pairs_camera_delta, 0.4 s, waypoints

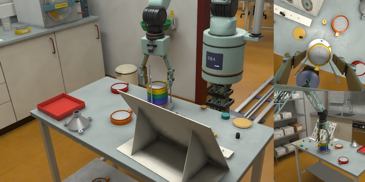R 103 -41 1484, 6 90 44, -87 -16 46, 122. Base. Camera 756, -6 -90 -44

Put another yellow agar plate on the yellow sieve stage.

position x=+12 y=-77 z=-49 rotation rx=+0.1 ry=-1.1 rz=-0.5
